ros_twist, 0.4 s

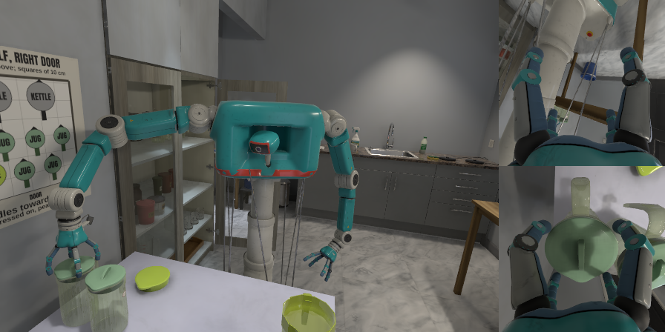R 339 -640 954, 0 0 -100, 83 56 -1, 110, tips 0 -62 123, 62 0 124, 0 62 123, -63 0 123. L 22 281 685, 24 -68 -69, 18 73 -66, 126, tips 0 73 123, 73 0 123, 0 -73 123, -73 0 123. Base. Camera 1143 -203 1476, -96 12 -24, 11 99 4

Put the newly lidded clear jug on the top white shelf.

right_twist: {linear: {x: 0.001, y: 0.000, z: -0.012}, angular: {x: 0.00, y: 0.00, z: 0.00}}
right_gripper: {position: 0.100}
right_thumb: {thumb_x: 0.000, thumb_y: -0.005, thumb_z: 0.004}
right_index: {index_x: -0.016, index_y: 0.000, index_z: 0.002}
right_middle: {middle_x: 0.000, middle_y: -0.019, middle_z: 0.002}
right_ring: {ring_x: 0.017, ring_y: 0.000, ring_z: 0.002}
left_twist: {linear: {x: 0.000, y: 0.000, z: 0.000}, angular: {x: 0.00, y: 0.00, z: 0.00}}
left_gripper: {position: 0.126}
left_thumb: {thumb_x: 0.000, thumb_y: 0.000, thumb_z: 0.000}
left_index: {index_x: 0.000, index_y: 0.000, index_z: 0.000}
left_middle: {middle_x: 0.000, middle_y: 0.000, middle_z: 0.000}
left_ring: {ring_x: 0.000, ring_y: 0.000, ring_z: 0.000}
cmd_vel: {linear: {x: 0.000, y: 0.000}, angular: {z: 0.000}}
